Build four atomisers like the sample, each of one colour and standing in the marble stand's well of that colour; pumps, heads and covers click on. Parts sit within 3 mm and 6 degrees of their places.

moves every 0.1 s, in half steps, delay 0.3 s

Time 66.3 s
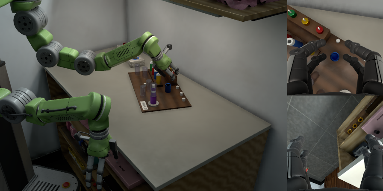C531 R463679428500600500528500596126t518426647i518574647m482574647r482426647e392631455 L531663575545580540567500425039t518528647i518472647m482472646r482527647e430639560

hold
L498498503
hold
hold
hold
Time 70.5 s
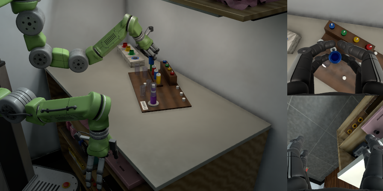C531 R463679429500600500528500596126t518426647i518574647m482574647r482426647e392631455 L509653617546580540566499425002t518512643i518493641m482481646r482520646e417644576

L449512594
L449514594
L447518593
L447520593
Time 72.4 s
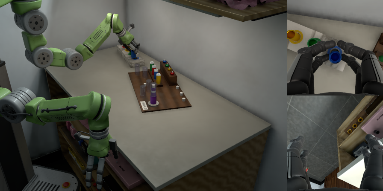C531 R463679429500600500528500596126t518426647i518574647m482574647r482426647e392631455 L484664664545580539566499425002t518512643i518493641m482481646r482520646e404649594

L512500511
L512502511
L505506506
L500510500
L497516498
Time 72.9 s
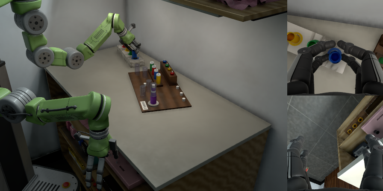C531 R463679429500600500528500596126t518426647i518574647m482574647r482426647e392631455 L486665666545580539566500425002t518512643i518493641m482481646r482520646e405649595

L497518498
L498520499
L498516499
L498514499
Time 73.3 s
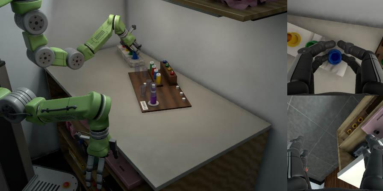C531 R463679429500600500528500596126t518426647i518574647m482574647r482426647e392631455 L486667666545580539566499425002t518512643i518493641m482481646r482520646e405649595

L497508498
hold
hold
hold
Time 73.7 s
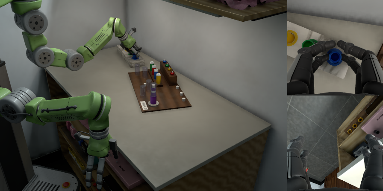C531 R463679429500600500528500596126t518426647i518574647m482574647r482426647e392631455 L486671666545580539566499425002t518512643i518493641m482481646r482520646e404651595

Lt500502501i500498501m500513495r500487495
Lt500507502i500491503m500505498r500495498
Lt500514503i500482505m500495500r500504500
Lt500514503i500481504m500492501r500508501
Lm500491501r500508501
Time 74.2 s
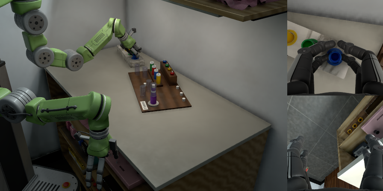C531 R463679429500600500528500596126t518426647i518574647m482574647r482426647e392631455 L486671666545580539566499425004t518513643i518492642m482480646r482520646e404651595

Lm500494501
Lm500498500r500502500
hold
hold
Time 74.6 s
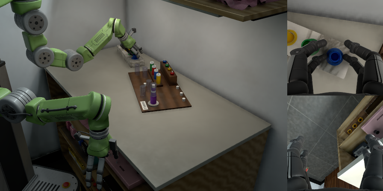C531 R463679429500600500528500596126t518426647i518574647m482574647r482426647e392631455 L486671666545580539566499425039t518527646i518473646m482472647r482528647e404651595

hold
L498476499t500496500i500504500m500504500r500496500
L500456493t500496499i500505499m500505499r500494499
L513446465t500498500i500501500m500502500r500498500
L527454433t500498500i500502500m500503500r500497500
L537464411t500494499i500508499m500508498r500492498
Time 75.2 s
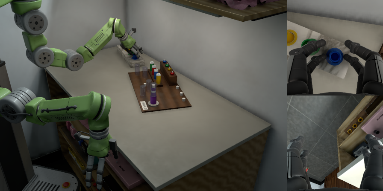C531 R463679429500600500528500596126t518426647i518574647m482574647r482426647e392631455 L486670666545580539566500425038t518527647i518473646m482472647r482528647e404651595

L541474403t500499500i500502500m500502500r500497500
L542482402t500501501i500499501m500499501r500502501
L542486402t500503501m500496501r500504501
L542490402500502500500
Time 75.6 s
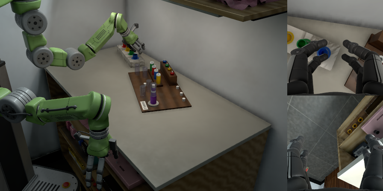C531 R463679429500600500528500596126t518426647i518574647m482574647r482426647e392631455 L491661655545580540566500425029t518522646i518477646m482478646r482522646e407648591

L542494402
L542494402
L542494402500500500500
L542498402
